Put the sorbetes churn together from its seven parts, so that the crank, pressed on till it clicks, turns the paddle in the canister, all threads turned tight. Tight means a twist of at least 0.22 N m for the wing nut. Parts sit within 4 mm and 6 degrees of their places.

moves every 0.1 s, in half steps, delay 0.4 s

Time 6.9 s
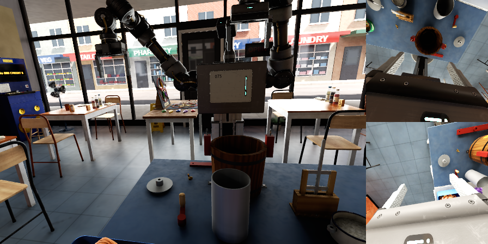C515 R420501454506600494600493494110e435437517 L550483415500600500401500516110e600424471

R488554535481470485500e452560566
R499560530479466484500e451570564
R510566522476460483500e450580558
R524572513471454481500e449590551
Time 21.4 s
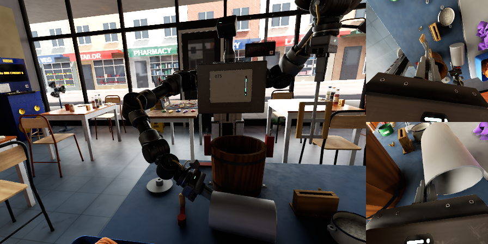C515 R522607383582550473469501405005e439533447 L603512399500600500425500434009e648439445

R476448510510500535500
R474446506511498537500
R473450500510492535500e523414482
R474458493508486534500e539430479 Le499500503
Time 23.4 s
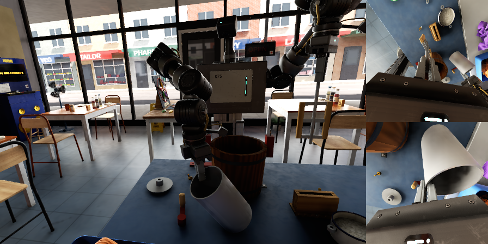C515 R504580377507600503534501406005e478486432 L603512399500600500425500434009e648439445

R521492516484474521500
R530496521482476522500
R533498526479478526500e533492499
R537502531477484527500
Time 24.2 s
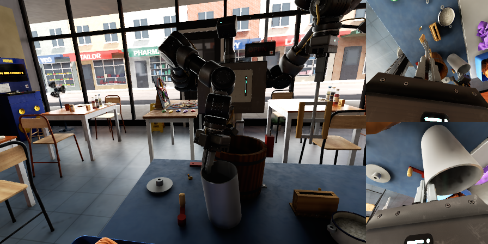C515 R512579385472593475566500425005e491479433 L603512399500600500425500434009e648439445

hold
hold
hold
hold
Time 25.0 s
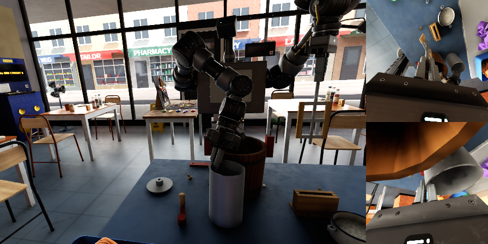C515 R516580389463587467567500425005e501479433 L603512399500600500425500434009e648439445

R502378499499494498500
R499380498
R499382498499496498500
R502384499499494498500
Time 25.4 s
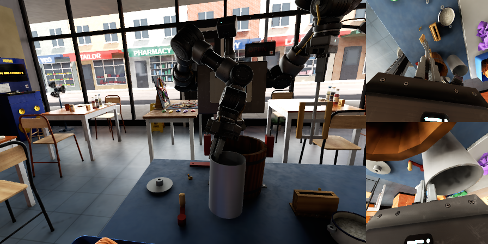C515 R516565389464587467569501427005e499468437 L603512399500600500425500434009e648439445

R505382506497492499500e498430555
R510390522497490499500e508424567
R524416553499484498500e502428568
R537448580501480497500e489442561
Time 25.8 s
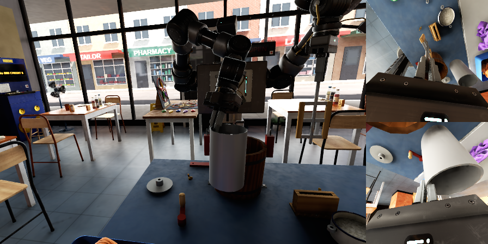C515 R516538388466588466572501431005e496454446 L603512399500600500425500434009e648439445

R543482597501478497500
R546504604501478497500
R547514606501478497500
R547514602501478497500
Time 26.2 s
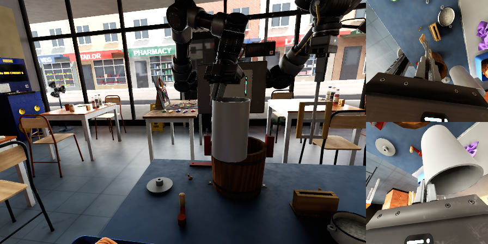C515 R520524397470588463578501438005e496440459 L603512399500600500425500434009e648439445

R540512587502480499500
R531510567502486499500
R517506536501492497500e502500499
R506502513
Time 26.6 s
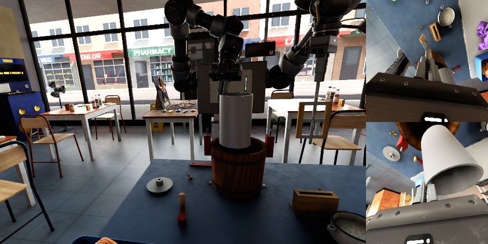C515 R530526418477589460587500451005e494435466 L603512399500600500425500434009e648439445

hold
hold
hold
hold
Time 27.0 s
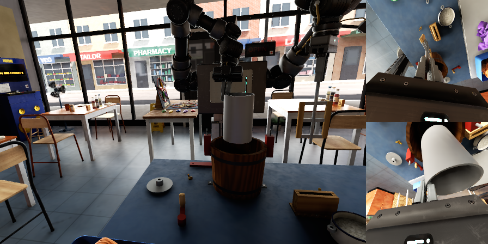C515 R534527427480589459591500458005e495434467 L603512399500600500425500434009e648439445

R501496502
R501496502
hold
hold
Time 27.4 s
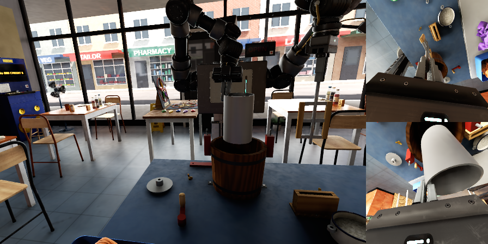C515 R534528427480589459591500458005e495434466 L603512399500600500425500434009e648439445

hold
R502528504
R501560502
R501588502499500498500
R503598501
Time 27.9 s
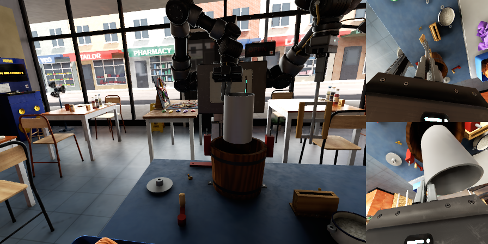C515 R534527427481589459591500458005e495434467 L603512399500600500425500434009e648439445

R501606502e542562440
R501608502e545568442
R500606504
R500598504
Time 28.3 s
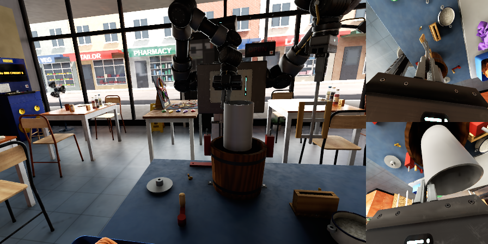C515 R534541427481589458590499457005e500442457 L603512399500600500425500434009e648439445

R499578503
R501558502
R501538502
R499526503
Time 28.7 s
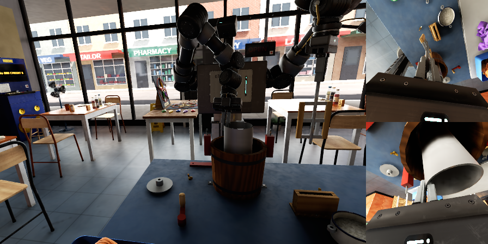C515 R534565427481589459590500457005e510457445 L603512399500600500425500434009e648439445

R499516503
R500506500500500500517
hold
R501500502
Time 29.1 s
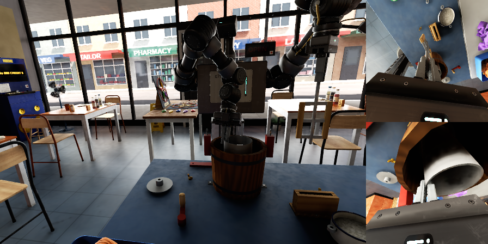C515 R534575427481589459590500457005e513466440 L603512399500600500425500434009e648439445

hold
hold
hold
hold
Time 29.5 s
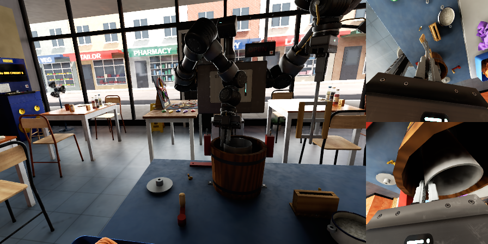C515 R534576427481589459590500457022e513467440 L603512399500600500425500434009e648439445

hold
R497500499
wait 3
R500474500 L470498497
R498444501e479448526 L439498494
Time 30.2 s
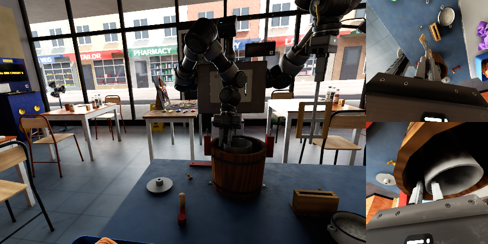C515 R534577427481589459590500457022e513467440 L603512399500600500425500434009e648439445

R492410502504506494500e449422541 L403498498
R482394504507516488500e414414548 L383496506
R450398507514524482500e370428548 L373496517
R415420508516530479500e337452544 L374498530
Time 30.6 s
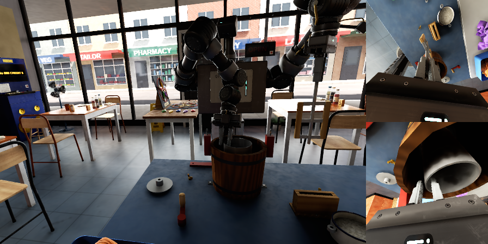C515 R534569427481589459590500457022e511462442 L595512398500600501425500434009e643439443

R388458508518534478500e322486535 L380498547
R375492507519536480500e326516531 L387498561
R370516507520534481500e335538531 L401498575
R374530510521534483500e349550533 L415498581
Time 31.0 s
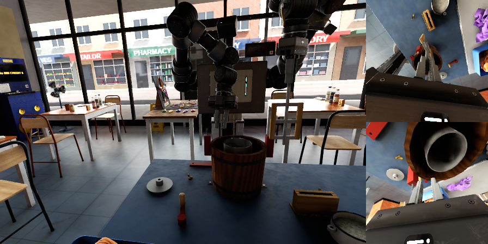C515 R522551428487595470581493442022e487448451 L570512402500600500425500434009e625438440

R385552511522536485500e373566526 L434498574
R402570508523536487500e399574516 L455498558
R434578505520530490500 L478498533
R466570503514522493500
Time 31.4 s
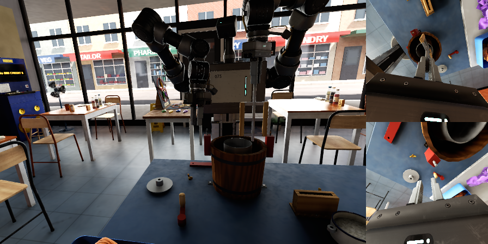C515 R499553429493599485566493425022e453454458 L552512415500600500425500434009e612438442

R490544503507512497500 L503500501
R500516500
hold
hold
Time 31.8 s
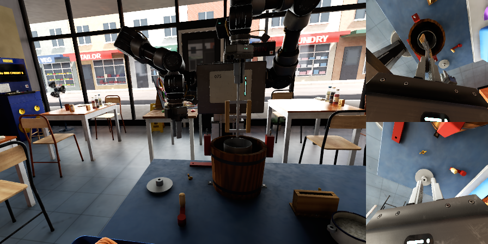C515 R484568431500600499548499412022e438468459 L546512423500600500425500434009e608438443

hold
L501522497
L502548499
L503574501
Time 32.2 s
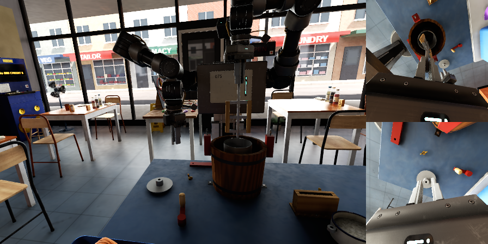C515 R484570431500600500546500411022e437470458 L546512423500600500425500434009e608438443

L502586499
L500596500
L500598500
L501598502
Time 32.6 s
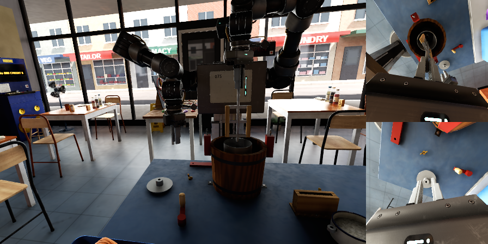C515 R484570431500600500546500411022e437470458 L546523423500600500425500434009e609442438

L503594501
L501582502
L501570502
L501550502
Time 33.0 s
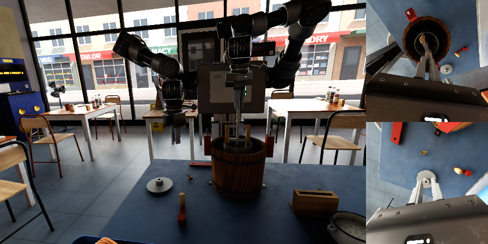C515 R484570431500600500546500411022e437470458 L546543423500600500425500434009e607453428

L501538502e488518490
L500528500
L501524502
L500516500
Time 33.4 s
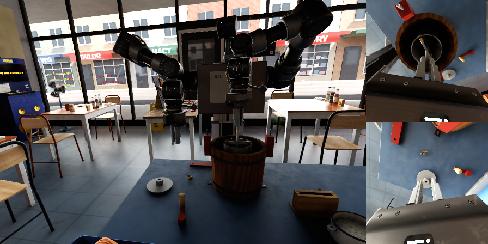C515 R484570431500600500546500411022e437470458 L546555423500600500425500434009e605462422

L500508500500500500531
hold
hold
hold
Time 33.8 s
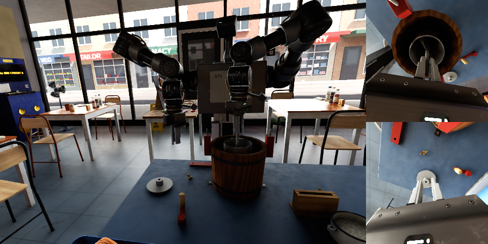C515 R484570431500600500546500411022e438470458 L546561423500600500425500434009e603465421

hold
hold
hold
hold
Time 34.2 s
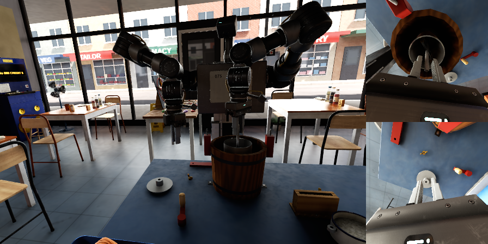C515 R484570431500600500546500411022e438470458 L546561423500600500425500434040e603465420

R483524497500500500538e483532497 L500474500
R465552492e469560495 L501444502
R446582489e456586497 L497408508
R436596487e453596503 L489400523499498498520
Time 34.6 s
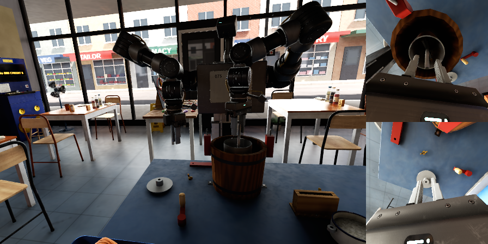C515 R484570431500600500546500411022e438470458 L546561423500600500425500434040e603465420

R429606488 L479440561499494498500
R432602488e461590512 L467500601500492500500
R446584489e470578512 L462550614500492500500
R465564492e480560510 L461570612500492500500
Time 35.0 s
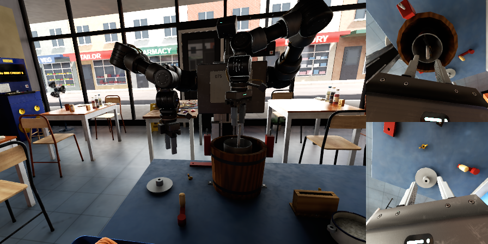C515 R475584429500600500546500411060e430485458 L546546425500600500425500434046e606455426

R482534495 L466586603502492499500
L470598594503492501500
R500498500 L476608578501492502500
L481618561500492500500
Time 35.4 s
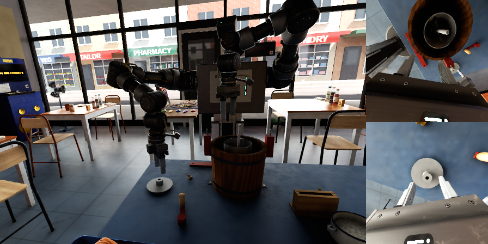C515 R463602427500600500546500411060e423501460 L538551445500600499429500430060e594457429

L486630540500492500500e420594501
L491632522501494502500e441602493
L497630512501496502500e463634478
L502618504e484648472
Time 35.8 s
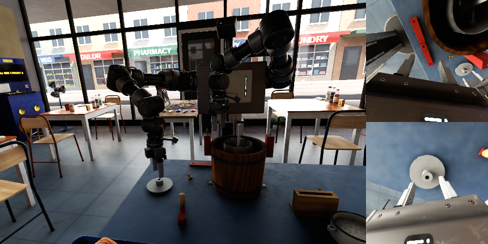C515 R463603427500600500546500411060e423502460 L533573462501600500433500426060e575472429

R502500499 L503594501e495620480
L501562497e500578491
L500530500
hold
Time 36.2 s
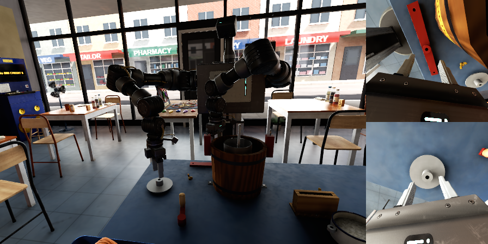C515 R463603427500600500546500411060e423502460 L532599466500600500436501423060e566497426

L502500499
hold
hold
hold
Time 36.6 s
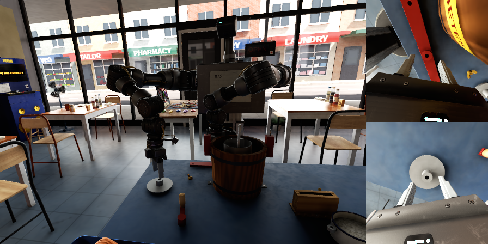C515 R463603427500600500546500411060e423502460 L532607465500600500436500424060e566508425

hold
R502500499
hold
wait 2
R501524502 L500518500e500522500
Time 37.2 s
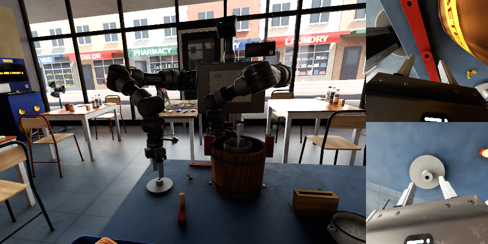C515 R463604426500600500546500411060e423502460 L532607465500600500436500424060e566508425

R503550501 L501536502e498542501
R501562502501502502500 L501544502e502550499
R501552497500502500460 L500538500500500500460e499542503
R500534500500500500460 L500526500500500500460
R501512502500500500460 L501508502500500500460
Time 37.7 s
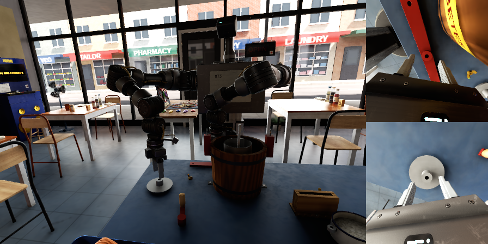C515 R463607427500600500546500411060e424505459 L532610465500600500436500424060e566512425

R501498502500500500460 L498498501498500501460
L500500500500500500460
L500500500500500500469
R499496498 L500498500
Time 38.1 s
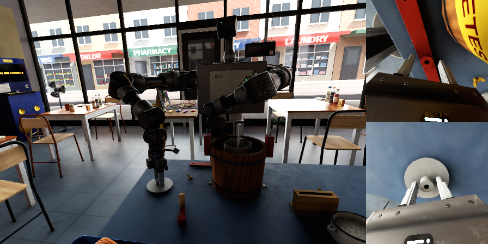C515 R463616427500600500546500411032e425510457 L532616465500600500436500424042e566517425

R500478500 L501482502
R500454500 L501458502
R502418499 L501422502
R502386499 L500392500
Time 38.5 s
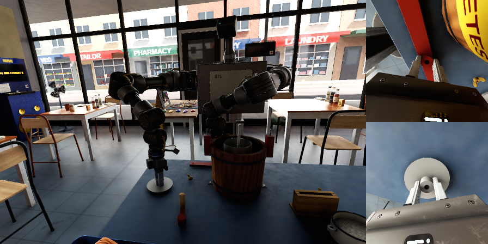C515 R463616427500600501546501411031e425510457 L532616465500600500436500423030e566517425

R503368501 L500376500
R503360501500496500500e496410529 L502368499e521382506
R510360502500486500500e506408526 L510368497e529368510
R526362503500474500500e516410519 L519370493e546376509
